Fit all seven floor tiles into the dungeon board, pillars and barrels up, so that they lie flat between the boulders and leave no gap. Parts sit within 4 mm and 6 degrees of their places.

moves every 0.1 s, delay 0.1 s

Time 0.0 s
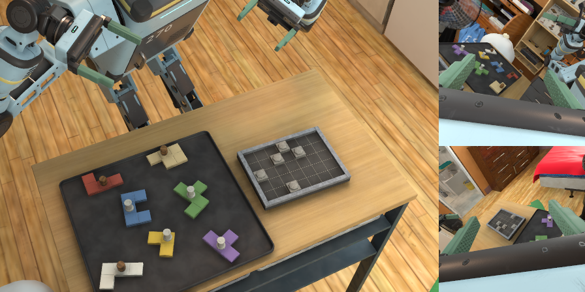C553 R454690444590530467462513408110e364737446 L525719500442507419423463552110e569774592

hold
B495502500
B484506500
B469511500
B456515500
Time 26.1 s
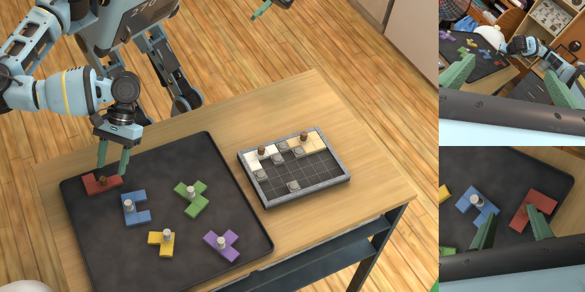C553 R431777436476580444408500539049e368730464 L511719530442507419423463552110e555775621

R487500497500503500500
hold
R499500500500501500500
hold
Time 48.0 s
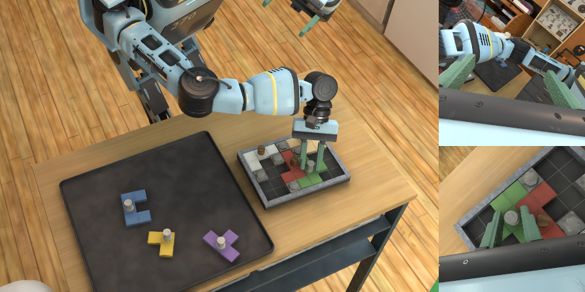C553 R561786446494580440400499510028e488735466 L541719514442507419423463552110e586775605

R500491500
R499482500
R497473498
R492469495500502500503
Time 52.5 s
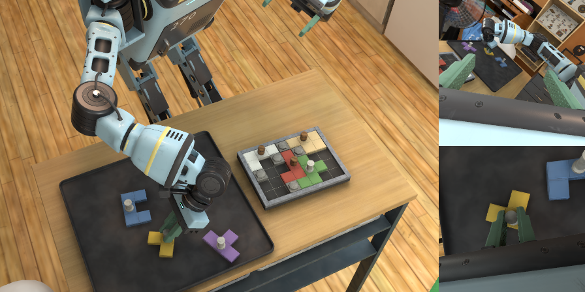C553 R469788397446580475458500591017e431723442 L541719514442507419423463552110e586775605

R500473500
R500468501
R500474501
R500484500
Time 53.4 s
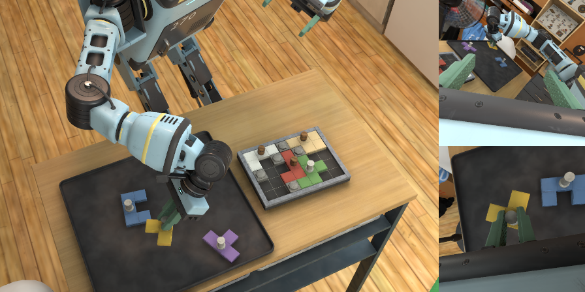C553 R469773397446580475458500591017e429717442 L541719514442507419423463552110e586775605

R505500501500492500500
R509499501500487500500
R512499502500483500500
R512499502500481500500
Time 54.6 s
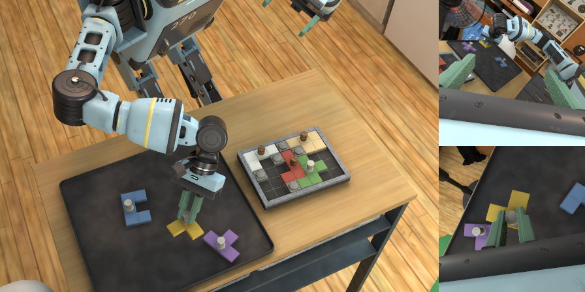C553 R483773400474580446410500543017e422715442 L541719514442507419423463552110e586775605

R514499504500481499500
R514499504500481499500
R514499504500481500500
R514499504500481500500e494497501
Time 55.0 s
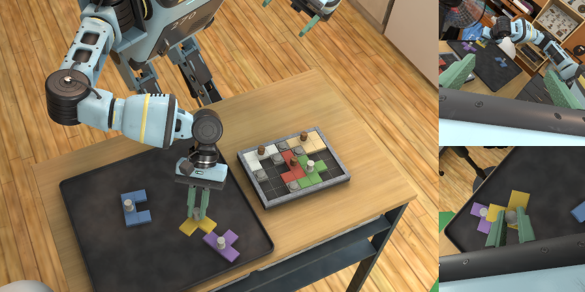C553 R489773402491580441401500516017e418715443 L541719514442507419423463552110e586774605

R514500504500481500500
R514500505500481500500
R514499505499481500500
R514499506500481500500
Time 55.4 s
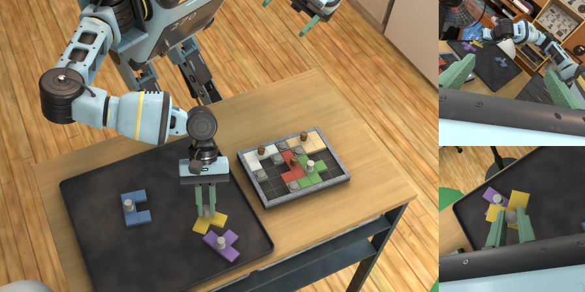C553 R495772404507580441401500487017e415715444 L541719514442507419423463552110e586775605

R514499506500481500500
R514499506500481499500
R514500506500481499500e493498502
R514500506500481500500
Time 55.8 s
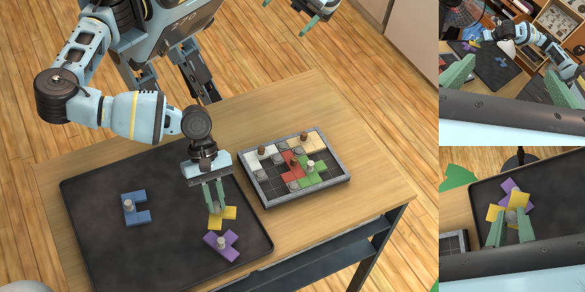C553 R501772406524580445409500459017e412716444 L541719514442507419423463552110e586775605

R514499506500481500500
R513501507500481500500
R513498506500481500500
R513499506500481500500
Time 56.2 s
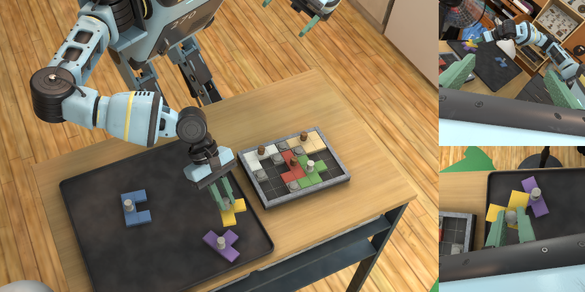C553 R507772409539580455424500435017e410715445 L541719514442507419423463552110e585774606

R513499507500481500500
R513499508500481500500
R513499507500481500500
R513500507500481500500e504497499
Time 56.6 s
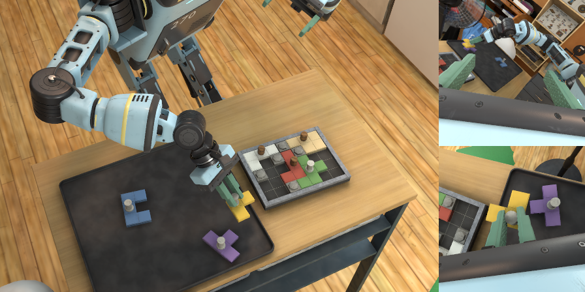C553 R513772412550580468446500416017e410716445 L541719514442507419423463552110e585774606

R512499508500481500500
R512499508499481500500
R512499508500480499500
R512500508500480500500
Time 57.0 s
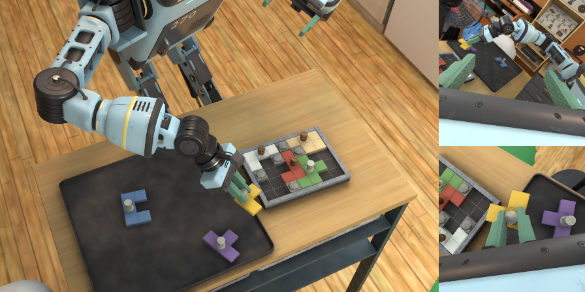C553 R518771416557580483472500404017e413715444 L541719514442507419423463552110e585774606

R511499507500481500500
R511500508500481500500
R511500508499481500500
R511500508499481500500
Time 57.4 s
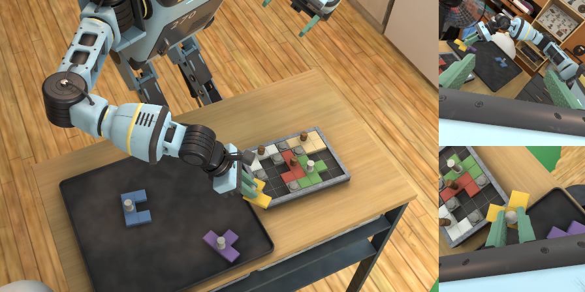C553 R523771419560580501501501400017e418718443 L541719514442507419423463552110e585774606

R511499508500481500500
R511501508500481500500
R511501507500481500500
R510501507500481500500
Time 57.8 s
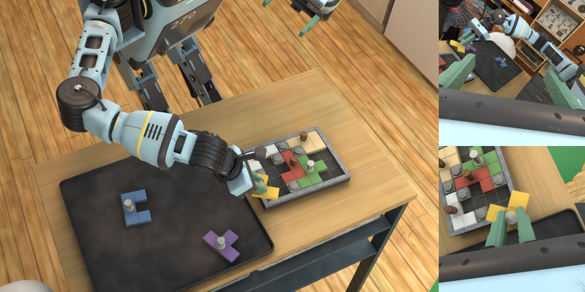C553 R528771423557580518530500405017e425720442 L541719514442507419423463552110e585774606

R509501508499481500500
R509503508499481500500
R510503507500481500500
R508504506500482500500
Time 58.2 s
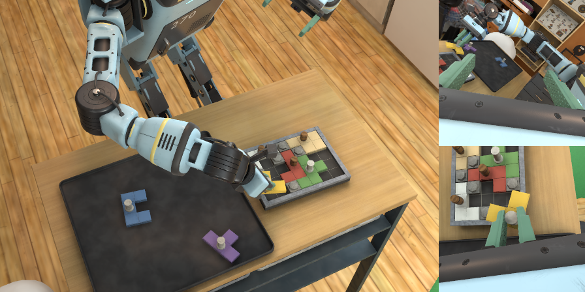C553 R532772426550580533556500417017e436723442 L541719514442507419423463552110e585774606

R507503506500484500500
R505502504500489500500
R503502503500493501500
R501501501
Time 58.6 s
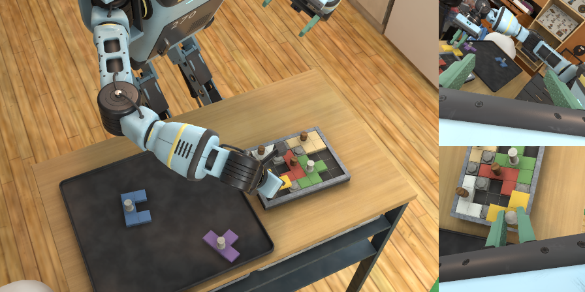C553 R535773428541580544574500432017e447725443 L541719514442507419423463552110e585774606

R501500500499499500500
R500500499
hold
hold
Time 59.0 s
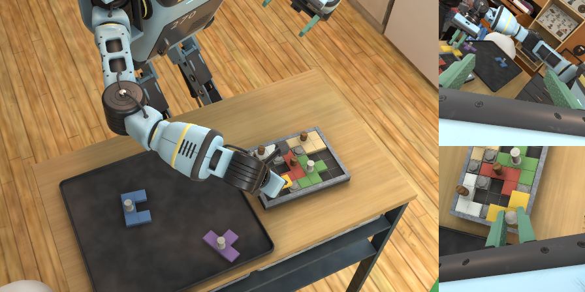C553 R536774429539581545576500435017e448725444 L541719514442507419423463552110e585774606

R500503501501500500500
R500506501
R500511501e500502500
R499515501
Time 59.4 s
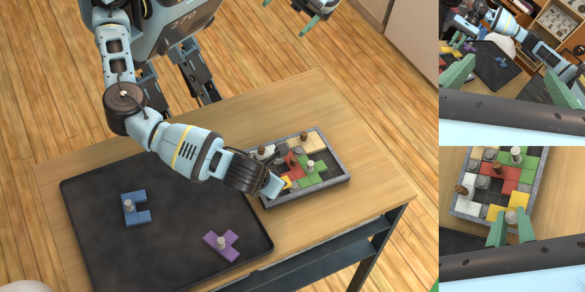C553 R536776429539580546576500435017e448726444 L541719514442507419423463552110e585774606

R499516501
R500513500
R500509500
R500505500
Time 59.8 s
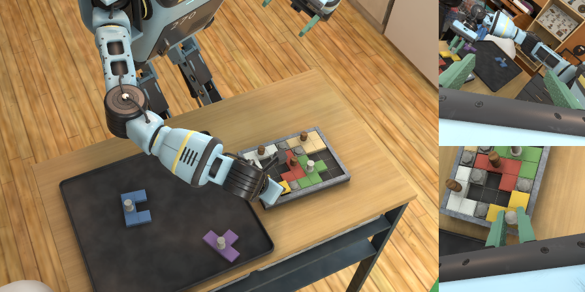C553 R536782429539580545576500435017e448728444 L541719514442507419423463552110e586774606

R500503500
R500501500
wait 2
R500500500
R500501501
R500502501
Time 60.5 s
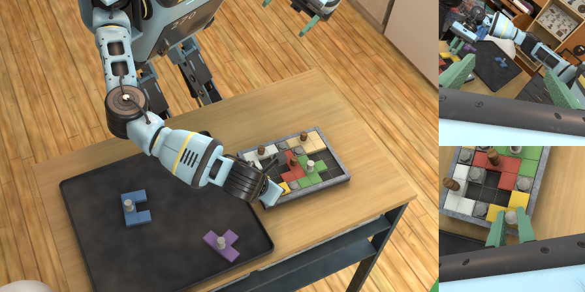C553 R536783429539580545576500435017e449729444 L541719514442507419423463552110e586774606

R500503500
R500503499
R500503500
R500504500
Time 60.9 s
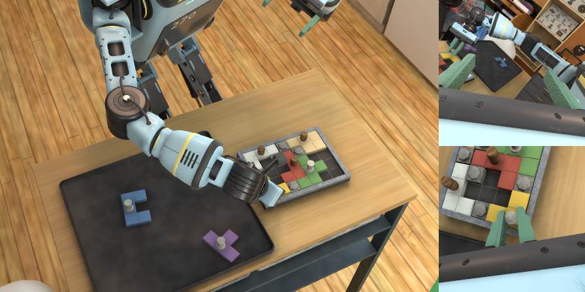C553 R536784429539580545576500435017e449729444 L541719514442507419423463552110e586774606

R500505499
R500504499
hold
R500501500500500501500
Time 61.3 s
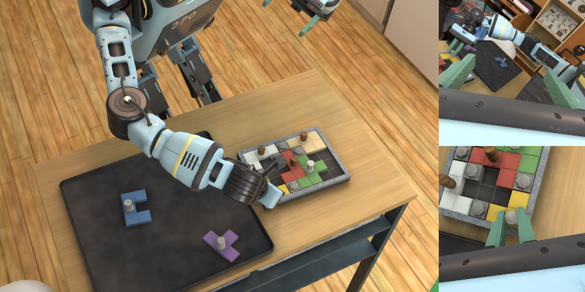C553 R536786429539580546576500435017e449730444 L541719514442507419423463552110e586774606

hold
hold
R500501500500500500511
hold
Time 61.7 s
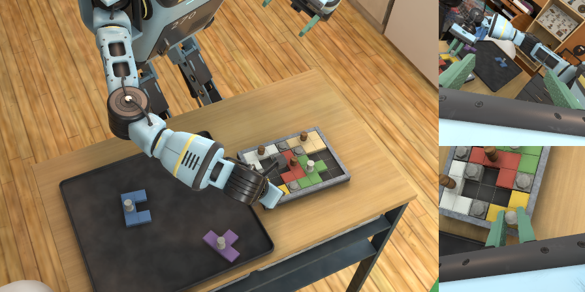C553 R536786429538580546576501435017e449730444 L541719514442507419423463552110e586774606

hold
R500500500
R500495500
R500486500
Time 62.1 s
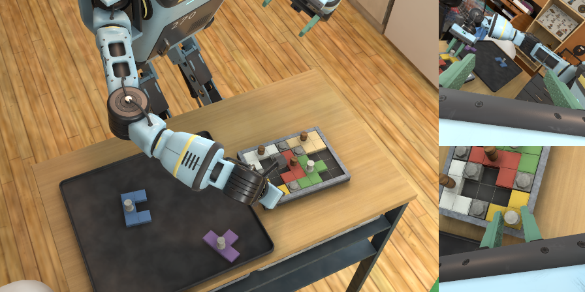C553 R535786429538580546576501435028e449730444 L541719514442507419423463552110e586774606

R498476498500501500500
R495468496500503500500
R491472490500507499504
R486485483500513499500
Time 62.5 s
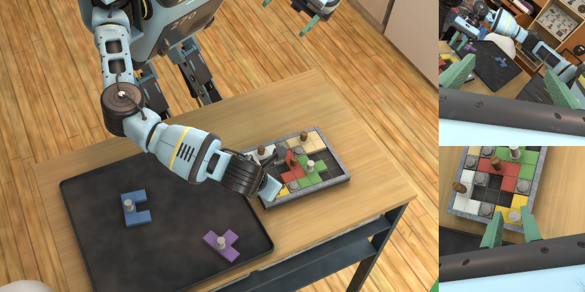C553 R534775428540580544573501432028e447726443 L541719514442507419423463552110e586774606

R482497478501518500500
R481501477501519500500
R481503477500518500506e472496499
R481504478500518500500
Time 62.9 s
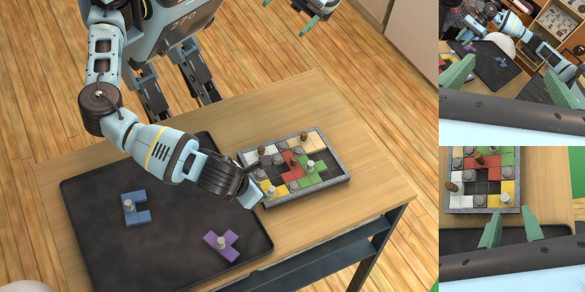C553 R527773418550580533554501416038e435724442 L541719514442507419423463552110e586774606

R481503478500519499500
R481503477500519499500
R480503477500519500506
R481503477500518500500
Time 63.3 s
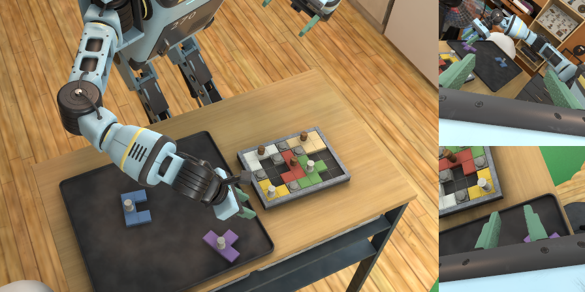C553 R518775408558580517528501404044e424723442 L541719514442507419423463552110e586774605

R481503477500518500500
R480503477500519500500
R480503478499518500505
R482502480499516500500
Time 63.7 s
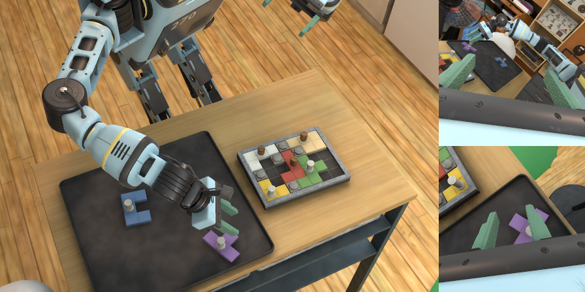C553 R510776398560580500499500400049e416722443 L541719514442507419423463552110e586774605

R486502484500513500500
R490502489500509500500e493496502
R494501494500505500500e498496500
hold
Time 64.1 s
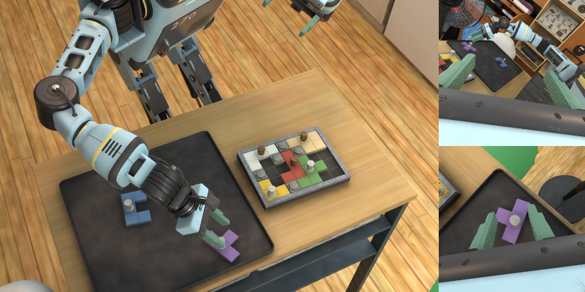C553 R504777392559580489482500402049e411722444 L541719514442507419423463552110e586775605

hold
hold
hold
R501504501500500500496
R501509501500500500485
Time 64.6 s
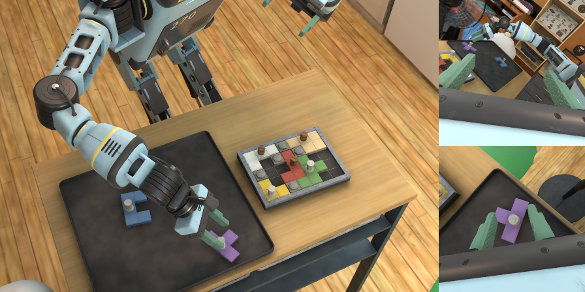C553 R504777392559580489482500402049e411721444 L541719514442507419423463552110e586774606

R501515501
R501519501
R501520501
R500518500
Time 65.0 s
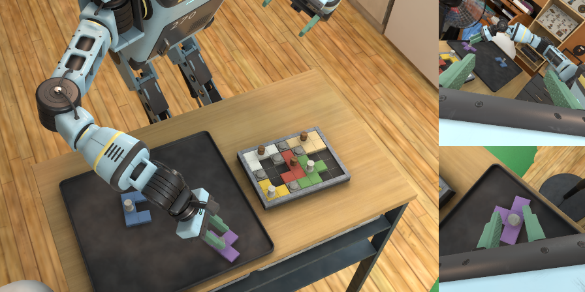C553 R505783393559580489482500402034e412723444 L541719514442507419423463552110e586774606

R499513500
R500508500
hold
R500501500
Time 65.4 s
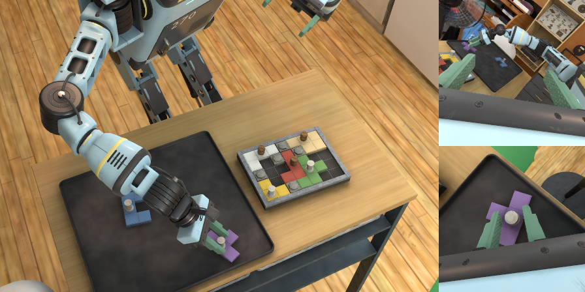C553 R505789393559580489482500402034e412726444 L541719514442507419423463552110e586774606

R500500500500500500466
hold
hold
hold
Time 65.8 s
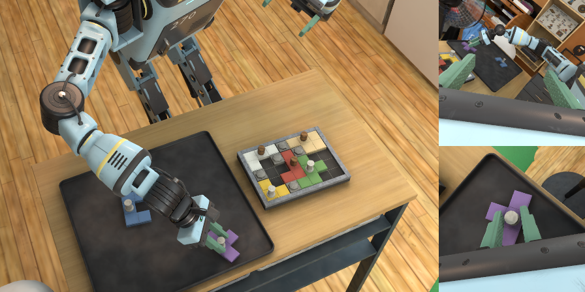C553 R505789393559580489482500402020e413726444 L541719514442507419423463552110e586774606

R500498500
R500491500
R500482500
R500473500
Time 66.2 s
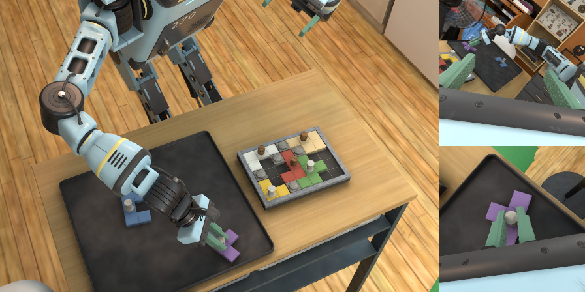C553 R505788393559580489482500402017e412725444 L541719514442507419423463552110e586774606

R499468500
R499474501
R500484501
R501493500
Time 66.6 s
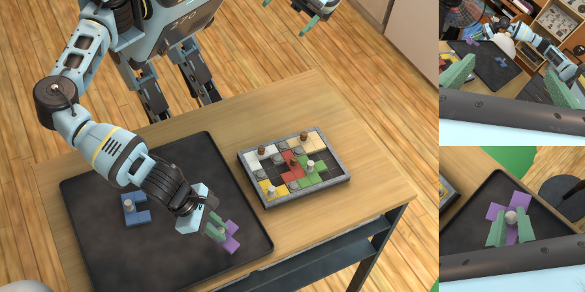C553 R504776393559580489482500402017e410721444 L541719514442507419423463552110e586774606

hold
R500500500
hold
R501500501
R505499508500502500500
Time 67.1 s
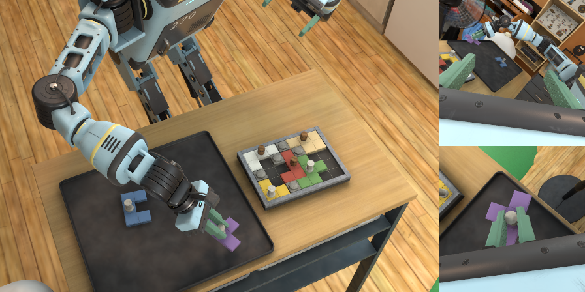C553 R505774393559580489482500402017e410721444 L541719514442507419423463552110e586774606

R511499517500505500500e497493501
R519498529500507500500e498490501
R525497539500509500500e504490499
R527497542500510500500e509490498
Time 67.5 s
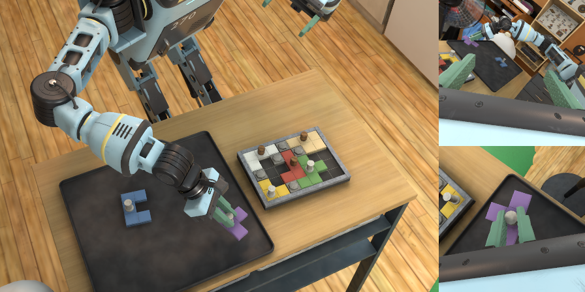C553 R511773402558580484474500404017e410718445 L541719514442507419423463552110e586774605

R528498543500511500500
R528498543500511500500
R528498544501511500500
R528497543501511499500
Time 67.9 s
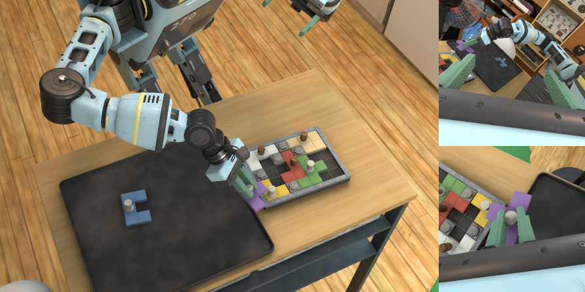C553 R523772421554580475459499409017e416715443 L541719514442507419423463552110e586775605

R527499543500511500500e535494497
R525502540500510500500e536496498
R522504535500509500500e537499500
R516506525501507500500e529500501
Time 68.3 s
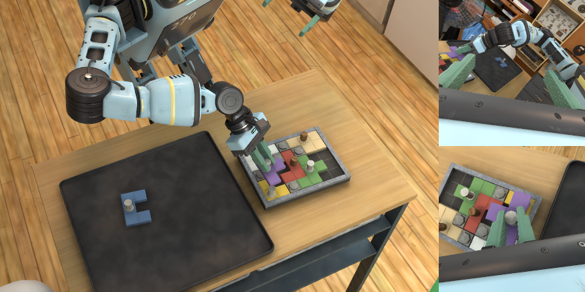C553 R534773439550580466445499416017e430713442 L541719514442507419423463552110e586775605

R510504515500504499500e518501501
R503504507
R500502502
R501498500500500500500
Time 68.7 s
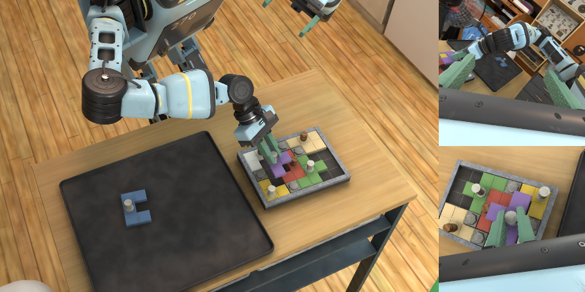C553 R537774445549579464441500419017e438714442 L541719514442507419423463552110e586775605

R500500500
hold
R500503499
R500506499
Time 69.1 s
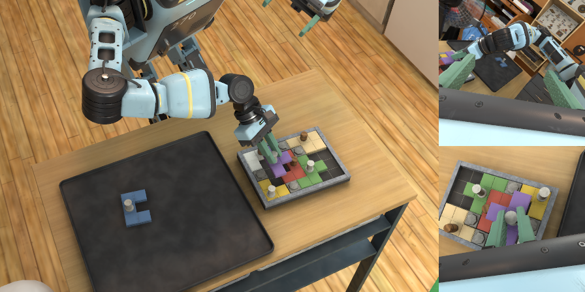C553 R537774445549580464441499419017e438713443 L541719514442507419423463552110e586775605

R500511499
R500514499500501500500
R499515499
R499513500
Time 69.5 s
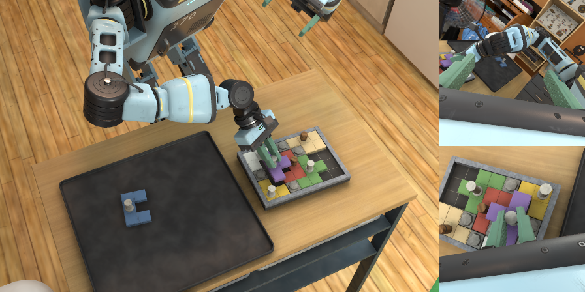C553 R537779445548580463440499420017e439716442 L541719514442507419423463552110e586775605

R500508500
R500505500
hold
hold
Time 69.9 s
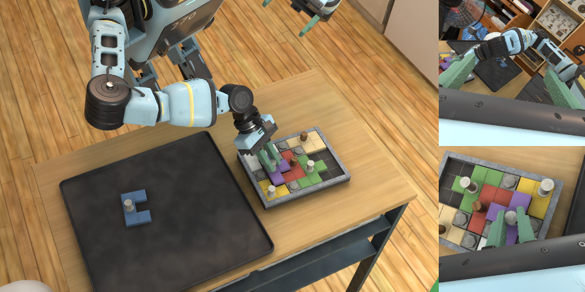C553 R537783445548580463440499420017e439718442 L541719514442507419423463552110e586775605

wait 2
R501501500
R501502500500499500500
R500503501
R499503500
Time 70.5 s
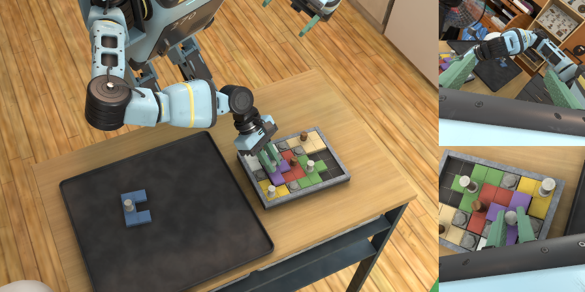C553 R537783445548580464441499419017e440719442 L541719514442507419423463552110e586775605

R500504500
R500504500
R500504501
R500504500
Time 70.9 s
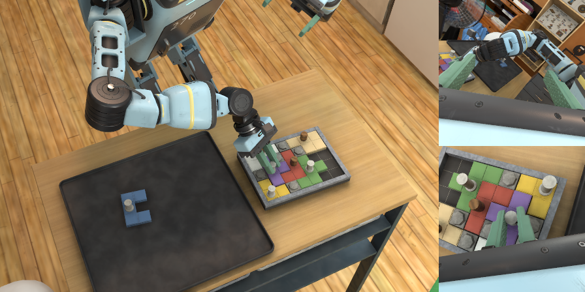C553 R537785445549580464441499419017e440720442 L541719514442507419423463552110e586775605

R500502500
hold
hold
R500500500500500500511
hold
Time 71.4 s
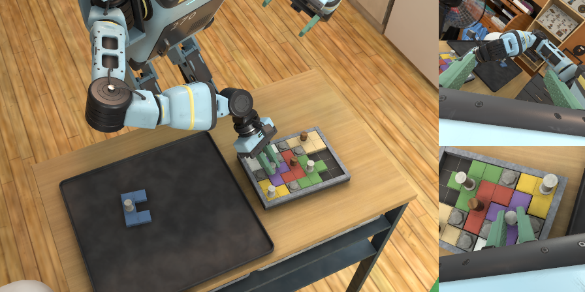C553 R537786445549580464441500419017e440720442 L541719514442507419423463552110e586775605

hold
hold
R500495500e499494500
R500486500e498489500
